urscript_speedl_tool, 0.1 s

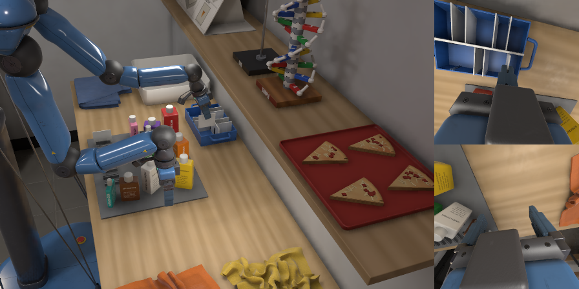R -131 981 1058, 0 100 0, 27 0 -96, 94. L -3 1004 1575, 28 96 10, 34 0 -94, 2. Base. Camera 1133, 2 59 81, 100 -4 0

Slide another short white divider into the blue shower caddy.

speedl(in_tool([0.000, 0.000, 0.000, 0.00, 0.00, 0.00]), a=5) # right
rq_move(0) # right
speedl(in_tool([-0.014, -0.002, 0.047, 0.00, 0.00, 0.00]), a=5) # left
rq_move(255) # left
set_base([0.000, 0.000, 0.00])
